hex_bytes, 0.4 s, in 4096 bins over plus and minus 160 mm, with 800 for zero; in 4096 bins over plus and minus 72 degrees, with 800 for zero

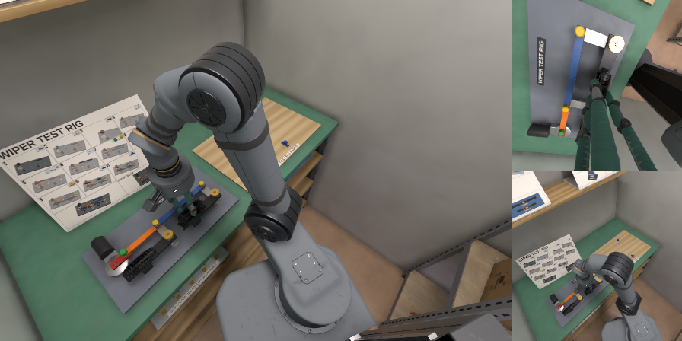R -206 622 336, 0 100 0, 94 0 34, 31. Camera 732, 0 79 61, 100 0 0

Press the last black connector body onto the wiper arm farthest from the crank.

80280B814800800800FF1
